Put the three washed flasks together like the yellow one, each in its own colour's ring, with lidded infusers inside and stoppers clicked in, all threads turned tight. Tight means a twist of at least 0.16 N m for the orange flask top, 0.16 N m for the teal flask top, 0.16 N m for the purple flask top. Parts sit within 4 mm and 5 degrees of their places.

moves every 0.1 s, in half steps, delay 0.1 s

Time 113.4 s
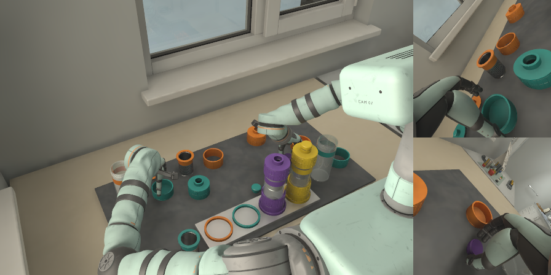C541 R561713477500600500588500547033t513516605i518562605m504562605e602630451 L459705442501600500497500400081t513508604i517413605m504413606e455666345

Rt500505500i500495500m500495500
R502498497t500505500i500495500m500495500
R502498497t500502499i500499500m499500500
Rt500506498i500497499m500499499
Rt500510497i499495498m500498498
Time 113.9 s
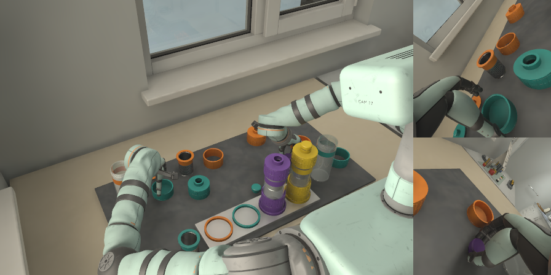C541 R562714477500600500588500547025t513519605i518557606m503557606e602631450 L459705442501600500497500400081t513508604i517413605m504413606e455666345

Rt500511498i499494498m500497499
R501496498
R501486498
R503472500
R502448497500492500500
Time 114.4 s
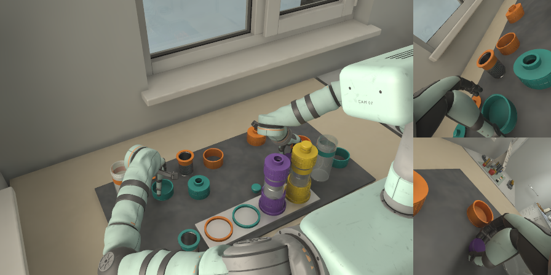C541 R561713477500600500588500547024t513521604i517557605m503557605e602630451 L459705442501600500497500400081t513508604i517413605m504413606e455666345

R501426496500484500500
R499412492500476500500
R498404486500470500500
R495406477500466497500e526434494
R491412471500466497500e521442491
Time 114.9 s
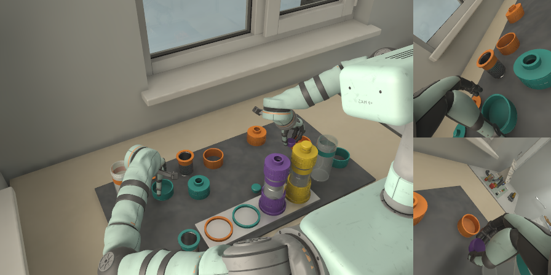C541 R561693475499600501578500562024t513521605i517557605m503558605e607614451 L459705442501600500497500400081t513508604i517413605m504413606e455666345

R488418465500466500500e518444488
R487422459500466500500e518444486
R485430452498466499500e509452484
R481438447498466499500e504456483
R480444442498466499500
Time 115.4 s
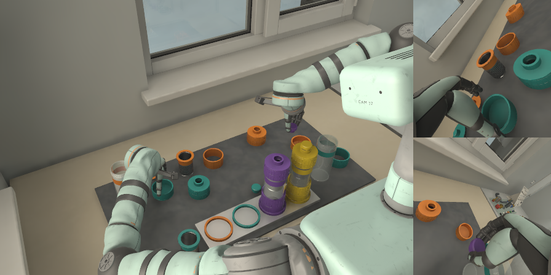C541 R557671465500600501553499585024t513521605i517557605m503558605e613598447 L459705442501600500497500400081t513508604i517413605m504413606e455666345

R476450437500466500500
R475458431500466500500
R472464426497466500500
R471474420497466500500
R470484418500466500500
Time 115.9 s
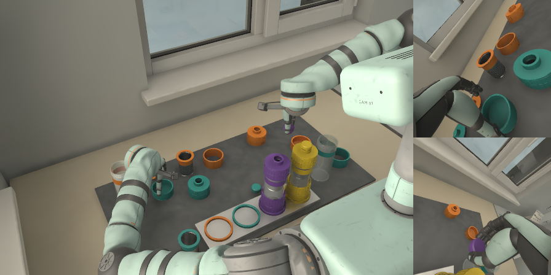C541 R550659447500600500523500597024t513521605i517557605m503558605e611588442 L459705442501600500497500400081t513508604i517413605m504413606e455666345

R472494422500470500500
R476502429498474499500
R483506448497482500500
R491506471499490502500
R499504487
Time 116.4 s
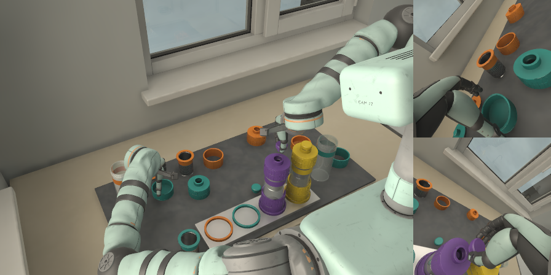C541 R542658428500600500497500600024t513521605i517557605m503558605e602585439 L459705442501600500497500400081t513508604i517413605m504413606e455666345

R502500497500498500500
L503496500
hold
hold
R501502498
R498508499
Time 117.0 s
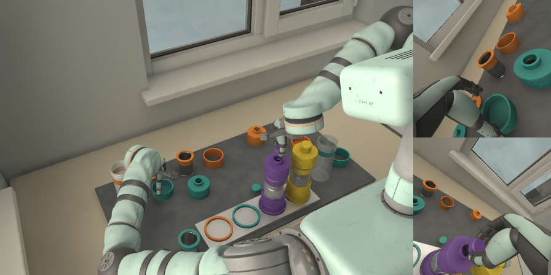C541 R542659426500600500494500600024t513521605i517557605m503558605e601586439 L459705442501600500497500400081t513508604i517413605m504413606e455666345

R498512499
R501516498
R503516500
R504514498t500509498m501496499
R504510498
